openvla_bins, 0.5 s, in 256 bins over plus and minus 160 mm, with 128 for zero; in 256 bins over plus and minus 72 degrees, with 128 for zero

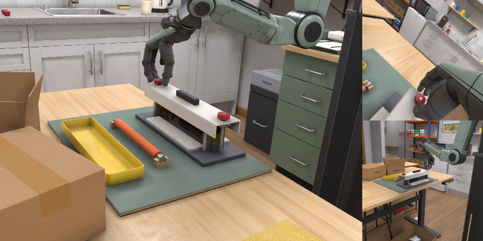R -64 -124 1122, -6 93 35, -66 -31 69, 32, tips 19 31 149, 31 82 150, 8 83 150, -13 49 80. Base. Camera 421, 5 -93 -36

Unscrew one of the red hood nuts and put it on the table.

128 128 128 126 173 145 39 129 135 126 127 124 127 128 125 127 128 128 126 128 128 128
